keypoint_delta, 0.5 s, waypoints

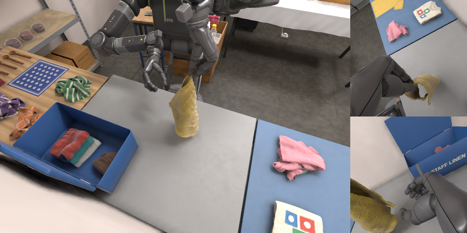R -69 527 506, 55 44 -71, -79 0 -61, 33, tips 15 23 124, 21 71 125, 4 70 125, -12 72 121, -28 73 110. L 56 359 394, -36 93 -6, -89 -32 31, 0, tips 13 -40 126, 17 -54 126, 3 -51 127, -13 -47 122, -28 -49 109. Base. Camera 1514, 0 84 54, 100 0 0

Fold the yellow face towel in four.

R532517449505499502498499497t501499500i500500500m500500500r500501500l500500500 L500500500501500500501500500t504471489i503518492m502510494r500500500 B501500500
